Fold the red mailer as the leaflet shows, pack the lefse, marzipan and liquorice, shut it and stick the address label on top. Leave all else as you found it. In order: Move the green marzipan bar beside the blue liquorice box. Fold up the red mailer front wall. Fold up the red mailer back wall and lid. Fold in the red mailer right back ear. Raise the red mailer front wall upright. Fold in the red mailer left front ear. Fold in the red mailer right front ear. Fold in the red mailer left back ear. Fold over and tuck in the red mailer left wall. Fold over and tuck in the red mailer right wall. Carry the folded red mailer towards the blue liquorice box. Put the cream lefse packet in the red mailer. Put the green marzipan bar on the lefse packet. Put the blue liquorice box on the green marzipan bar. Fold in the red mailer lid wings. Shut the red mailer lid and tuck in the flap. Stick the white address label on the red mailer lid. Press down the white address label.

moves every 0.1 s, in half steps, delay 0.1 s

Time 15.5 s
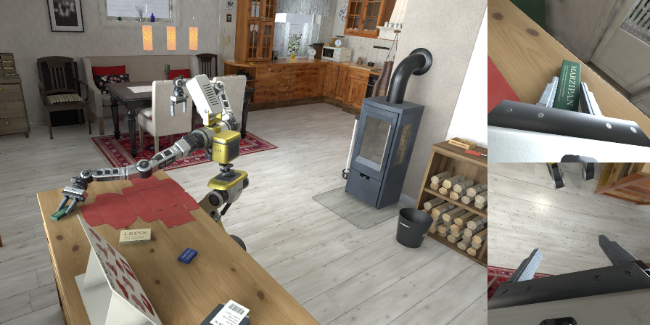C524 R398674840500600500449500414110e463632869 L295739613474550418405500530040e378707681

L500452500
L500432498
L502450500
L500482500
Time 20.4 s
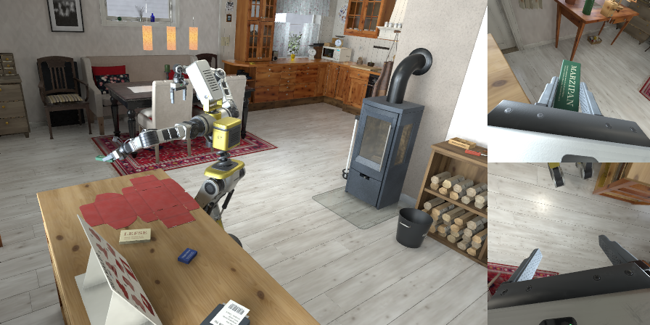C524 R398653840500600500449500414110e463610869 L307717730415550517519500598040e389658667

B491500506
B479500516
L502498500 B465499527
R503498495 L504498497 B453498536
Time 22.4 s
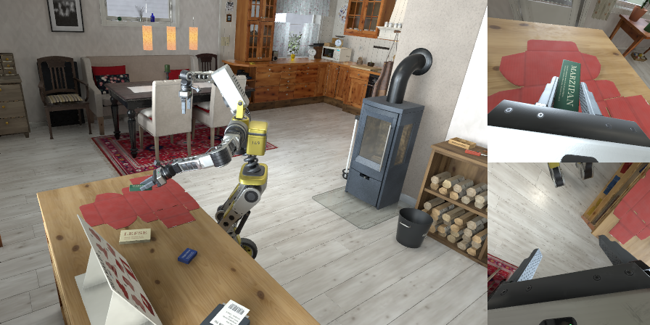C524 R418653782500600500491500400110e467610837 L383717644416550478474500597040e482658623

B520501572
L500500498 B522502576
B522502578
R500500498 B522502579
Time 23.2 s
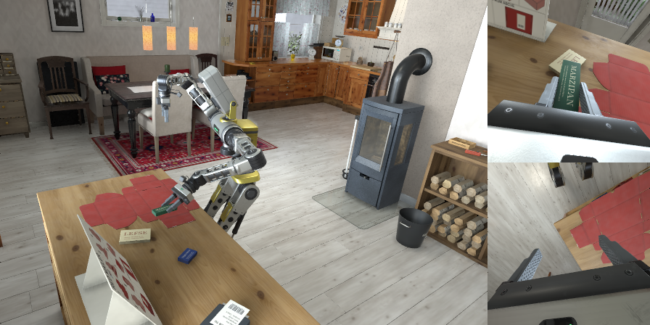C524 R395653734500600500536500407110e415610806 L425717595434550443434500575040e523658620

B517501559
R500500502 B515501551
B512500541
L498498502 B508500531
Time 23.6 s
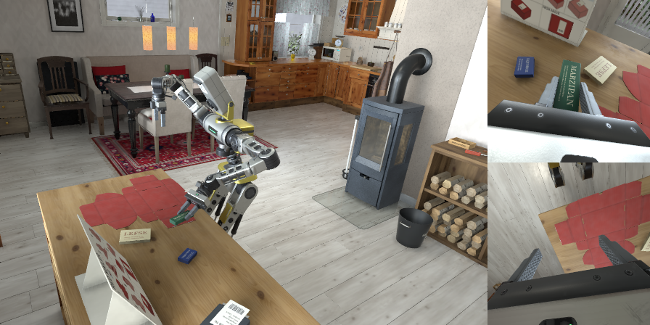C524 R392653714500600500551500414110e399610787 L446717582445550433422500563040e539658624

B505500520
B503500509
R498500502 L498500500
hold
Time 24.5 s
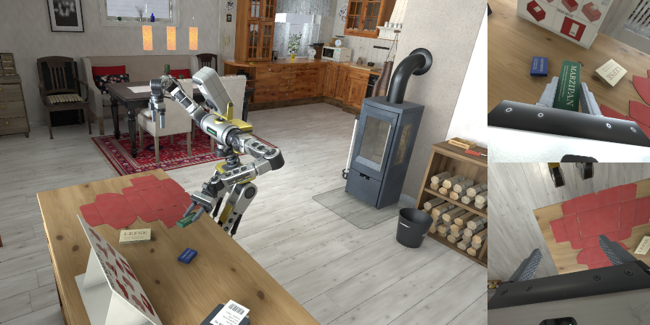C524 R392653709500600500555500417110e394610780 L452717579449550430419500559040e545659626

R541578492500550500469 L502570502
R549594490500560500500e507494497 L502588502
R549590492500558500484e512488489 L502580502
R550590494500558500500e514488479 L501558504500502498500
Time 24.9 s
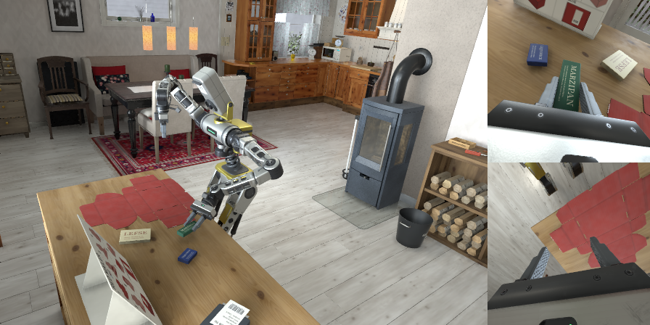C524 R400669707500600500524500403066e395610779 L452731579449550430419500559040e545671626

R549590492500560500485e515490471 L500534502
R549590490500560498500e519490462 L500516500500500500500
R549590490498560498484 L500510500500500500516
R549590492498560500500 L500504500500500500500
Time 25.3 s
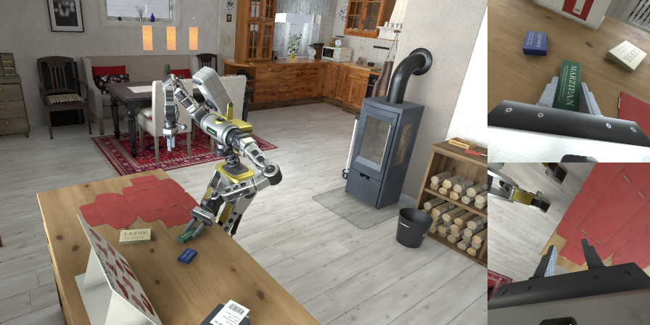C524 R411688705500600500480501402034e399607773 L452738580449550430420500559040e545679628

R549590492500560500484 L500498500500500500513
R547592491500558500500e542496424 L500480500
R547592491500558500484 L500458500500500500510
R547590493498558500500 L500430500
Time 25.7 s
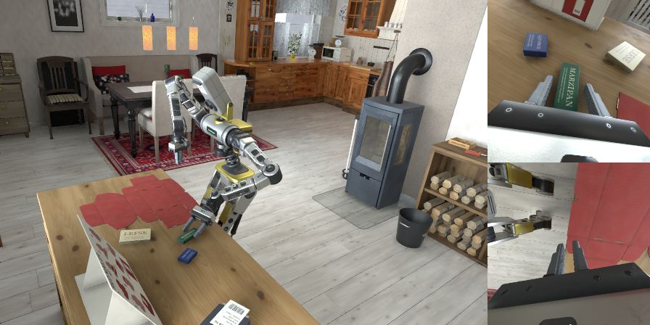C524 R422709704500600501440500420002e406606758 L452736580449550430420500560070e545678627

R544592494498552500500 L499408504500500502510
R528596497500534500500e518544423 L495406525
R514594497500516498500e488560437 L490420543
R504558499498506498500e487540464 L492454534
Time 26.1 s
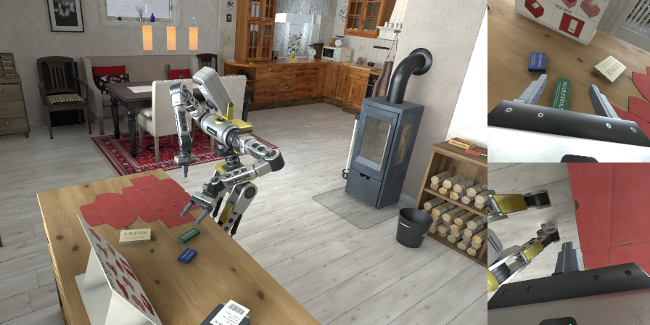C524 R429729703500600501418500443000e415612740 L451717583448550430420500560080e545660626

R502518500
hold
hold
R498500498
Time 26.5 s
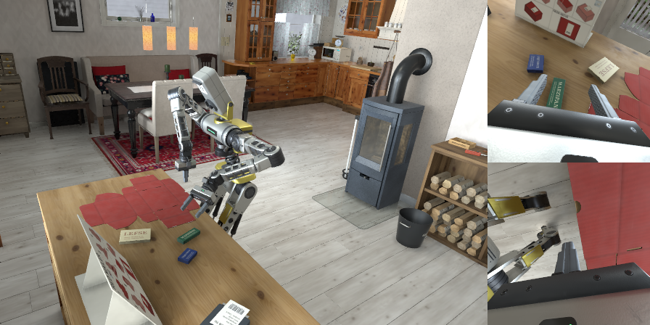C524 R430734702500600500417500444000e413617735 L451714586448550430420500559080e544655626

hold
R500500500 L498500500
L494498501501500504500
L486494501504502509500
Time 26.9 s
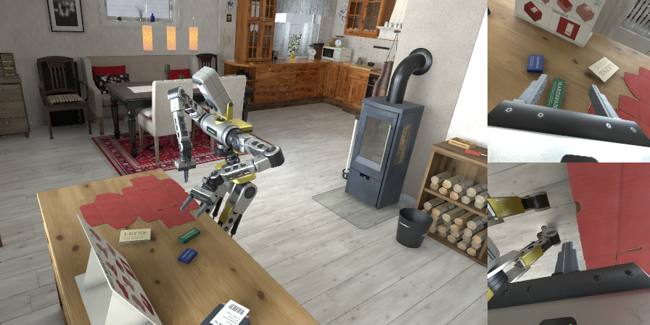C524 R430734702500600500417500444000e413617735 L450714586448550430420499560080e544656626

L474492503505506517500
L462490505507510523500
L453488511510512531500
L444482517513516536500
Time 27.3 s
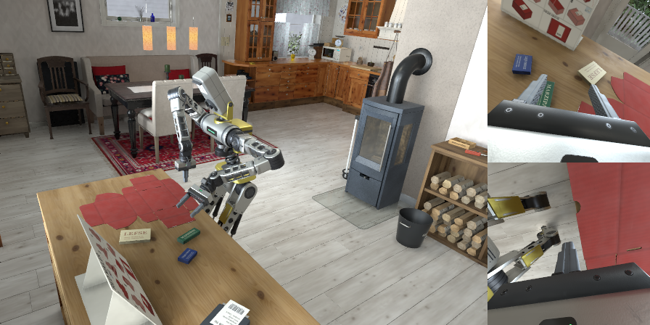C524 R430734702500600500417500444000e413617735 L444712587438544435424486563080e545659626

L438480524516520538500
L431478534518526539500
L426478547522532539500e489548496
L422480560523538536500e478550494
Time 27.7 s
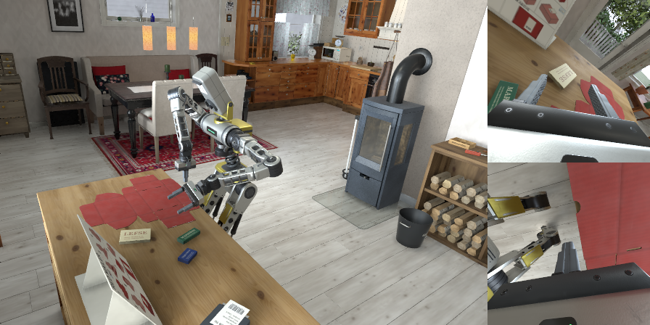C524 R430734702500600500417500444000e413617735 L430707593417531453444457571080e544668626

L421480575527544533500e472552493
L424490590529548525500e466552492
L429494604530552517500
L435502615528558507500e447550492
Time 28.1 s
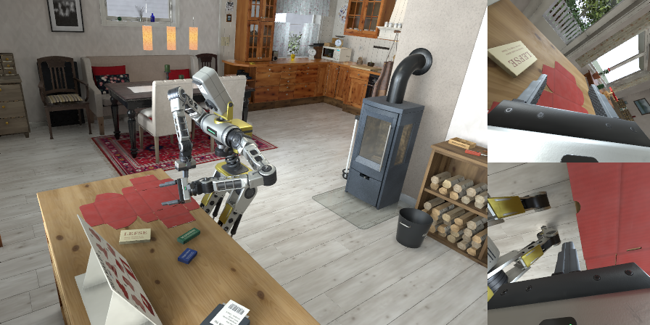C524 R430734702500600500417500444000e413617735 L413704611402517488480434572080e539679624

L444516621526560495500e439544492
L455530623523560481500e431538491
L465540621517558472500e427532492
L477550611509552462500e421520491
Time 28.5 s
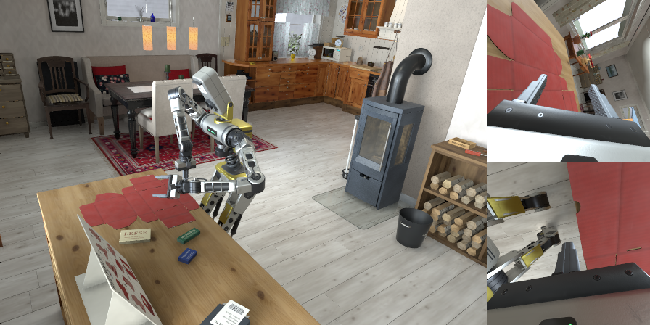C524 R430734702500600500417500444000e413617735 L402708637409521534505421561080e526689622

L488558596501546451500e417510494
L499562576493540444500e416502496
L506564554484530440500e416494498
L510562529476520439500e418488500
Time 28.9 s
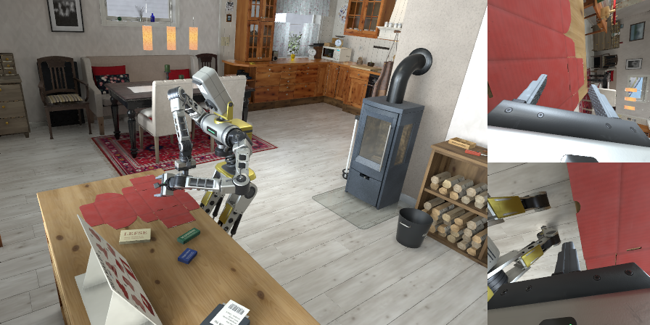C524 R430734702500600500417500444000e413617735 L399721656438551560495422562080e508692621

L511552506470512441500e421482503
L512542487465504444500e424478507
L511530473459496449500e430472508
L509516464457490455500e438468508
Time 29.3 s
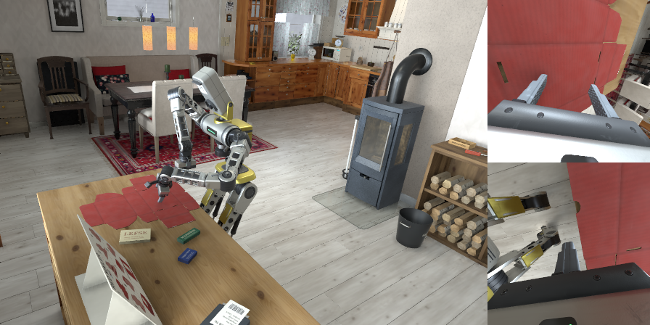C524 R430734702500600500417500444000e413617735 L402732656471584547470446579080e491688622

L508504458458486463500e447468508
L506496456461484469500e453474511
L504490458465484476500
L503486465470486483500
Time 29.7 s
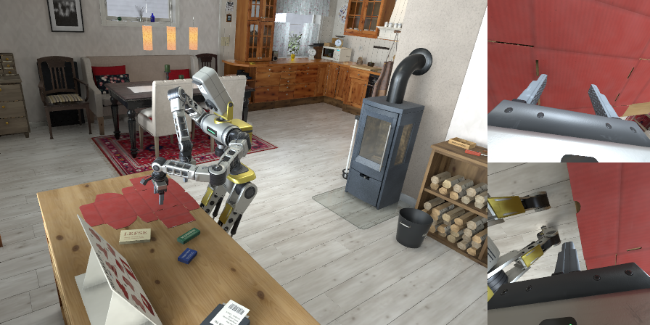C524 R430734702500600500417500444000e413617735 L403732647492598517451482585080e479682624

L503486473475488489500
L500488482484492491500
L500494490491496496500
hold
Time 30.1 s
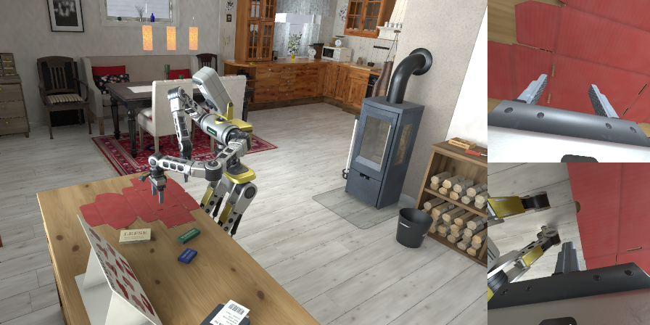C524 R430734702500600500417500444000e413617735 L403730642500600501444499583080e474678625

hold
R495502497 L500534500500500500530
R491506494e484512499 L500564500
R488510490e478518500 L500562500
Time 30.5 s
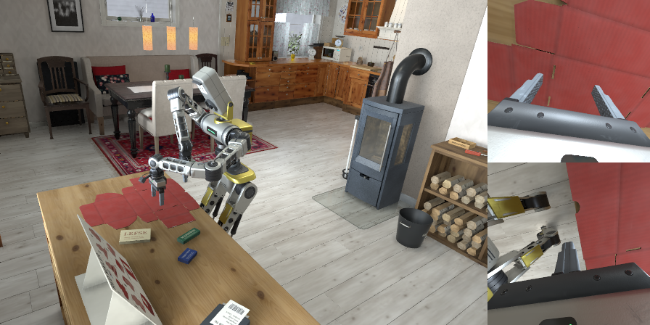C524 R429734702500600500417500444000e413617735 L404734642500600500444500583108e474678625

R488510492e480518500 L496538499
R488508492e480514502 L488518492
R488506492e482514501 L478506484
R488508490e482516501 L469506479500500498500
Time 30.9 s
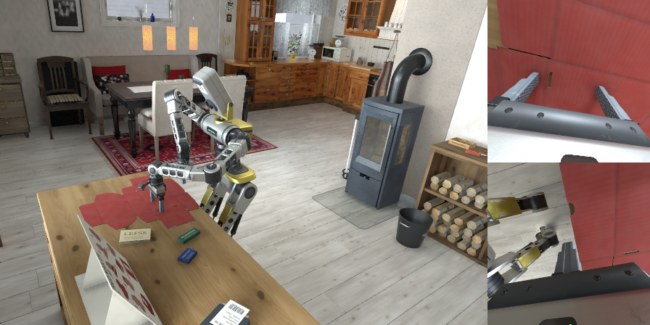C524 R427736700500600500417500444000e408621735 L402741641500600500444500583110e473682627

R488508490e482516501 L469508478
R488508492e482516501 L480516483500500500500
R488508492e482516501 L492524491
R493506493 L497526496
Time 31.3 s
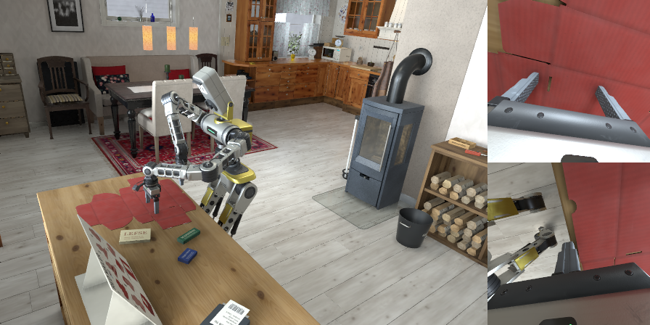C524 R424738699500600500417500444000e404624736 L397741637500600500444500583110e468682629

hold
hold
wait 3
R497502496
R495502495
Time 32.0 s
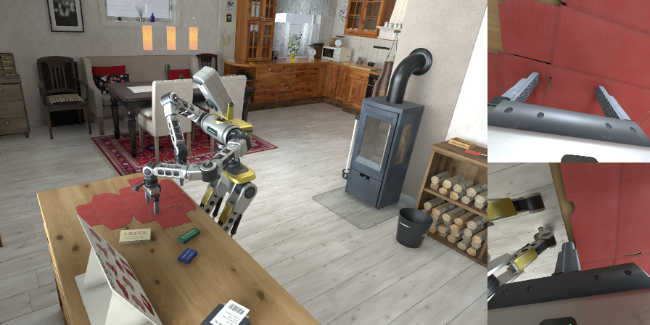C524 R424738698500600500417500444000e403625736 L397741637500600500444500583110e468682629

hold
hold
hold
R502508500502502500500
R504514499502504500500e497512494
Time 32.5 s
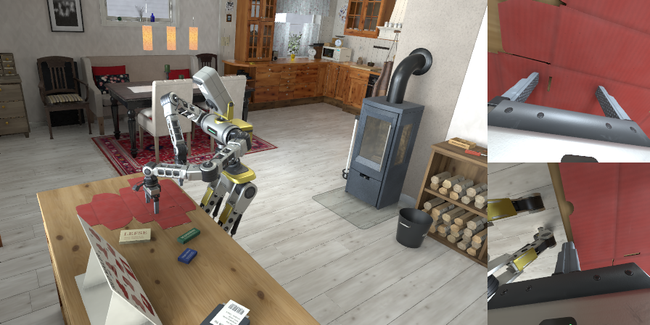C524 R424738698500600500417500444000e403626736 L397741637500600500444500583110e468682629

R502516498e489516498
R497512496e486516501
R493508493e484514503
R488504492e483516505
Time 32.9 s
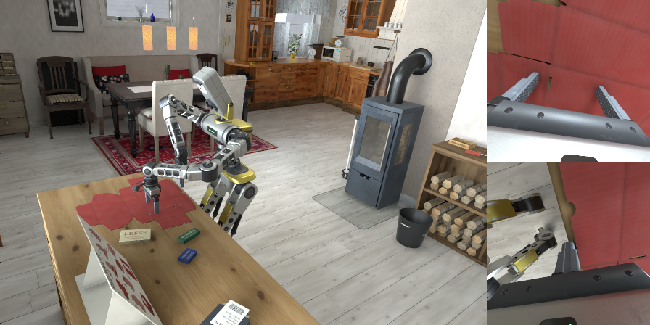C524 R424741698500600500416500445000e401629735 L397741637500600501444500583110e468682629

R484502489e482514510
R484502489e482514510
R486498491
R490494490 L502528500
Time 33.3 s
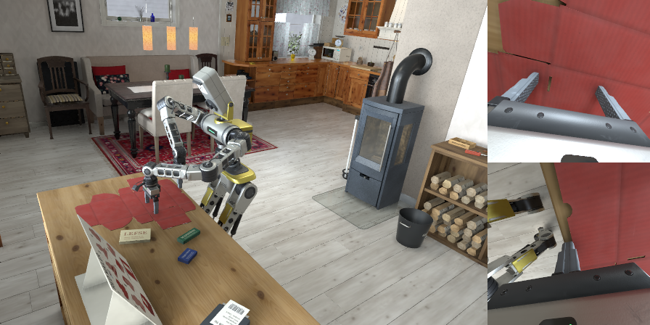C524 R422741697500600501416501445000e397632736 L396741637500600500444500583110e468682629

R492488491
R492482489
R490476490
R487470488
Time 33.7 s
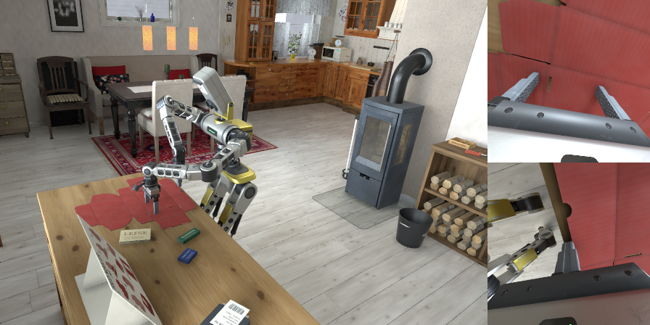C524 R422739697500600501416501445000e396631738 L396741637499600500443500582110e468682629

R483466485
R478462482496500501500
R473460477495500505500
R466462472493500507500
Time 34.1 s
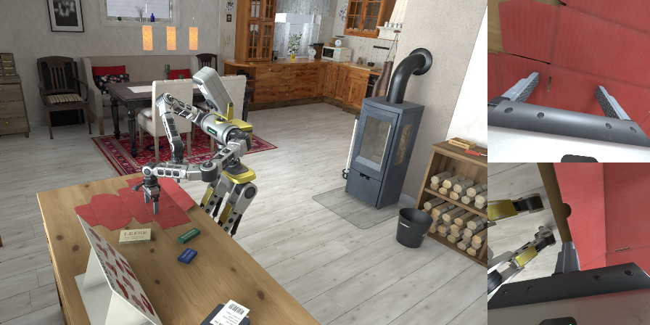C524 R419731695500600501416501445000e395629742 L396741637499600500443500582110e468682629

R457468466490500510500
R450478461488500513500
R443492456489502514500
R438506455491502514500
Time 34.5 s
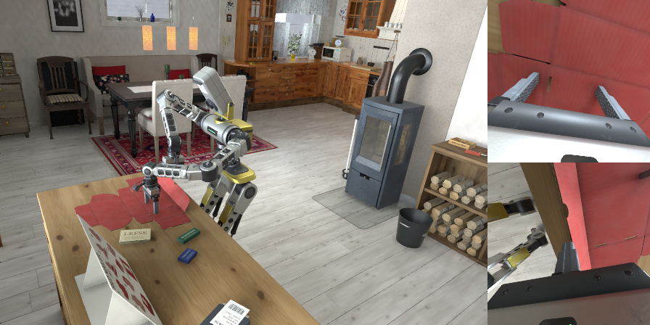C524 R412724691493600496417492445000e395625745 L396741637499600500443500582110e468682630

R441526457489500514500
R446528464489500514500
R453530470491500514500e493524485
R460534475492500514500e486534489
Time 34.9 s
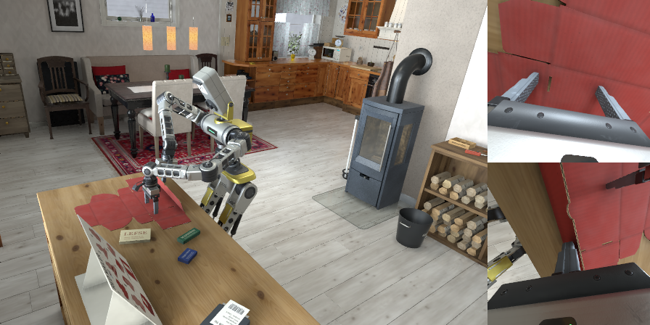C524 R401727683483598488418479447000e396627742 L396741637499600500443500582110e468682629

R472532483e484532493
R484524491e487526496
R493514495e491516498
R498508500
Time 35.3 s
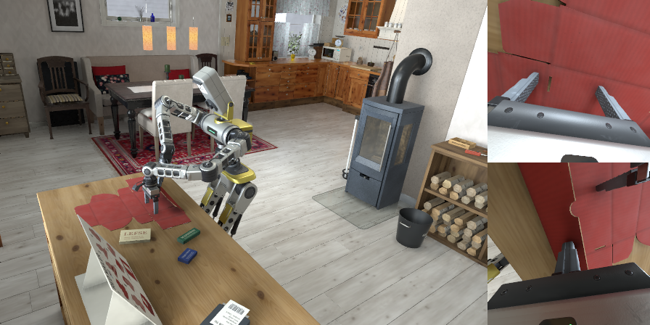C524 R396732680478597486419474447000e393633741 L396741637499600500443500582110e468682629

R512490510503500495500
R531470521508500488500
R549466531513500483500
R560474537514500479500
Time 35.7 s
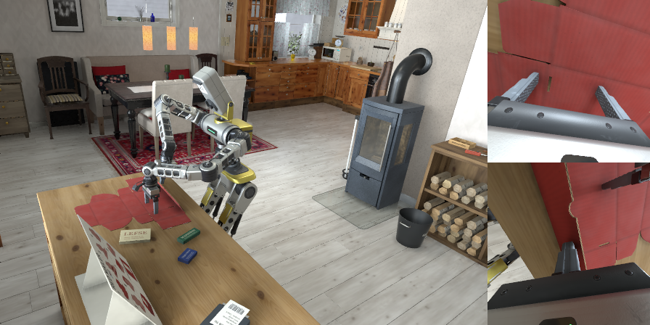C524 R401727683483598489418480447000e392631743 L396741637499600500443500582110e468682630

R563490539516500477500
R558498536514500477530
R544488518509500484500
R526470495502500498540
